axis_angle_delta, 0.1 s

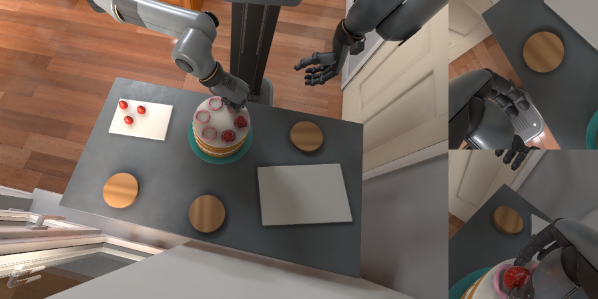R 485 -48 1015, -1 -1 -100, 18 98 -1, 15, tips 17 23 123, 25 64 125, 6 45 65, -13 42 58. L 397 147 1068, 1 -74 -67, 1 -67 74, 51, tips 17 -13 123, 27 -80 124, 6 -81 124, -16 -80 121. Base. Camera 841 -40 1614, -32 -4 -95, -11 99 0

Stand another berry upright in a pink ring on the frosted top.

right position: -0.1 -0.1 -0.5; rotation: 0.76 -0.59 -0.28 0.3; gripper: 0.0; thumb: 0.1 0.7 -0.1; index: 0.0 -0.6 -0.2; middle: 0.0 0.0 0.0; ring: 0.0 0.0 0.0
left position: -0.1 -0.1 0.0; gripper: 5.1; thumb: 0.0 0.0 0.0; index: 0.0 -0.1 0.0; middle: 0.0 0.0 0.0; ring: 0.0 0.0 0.0
base: 0.0 0.0 0.0
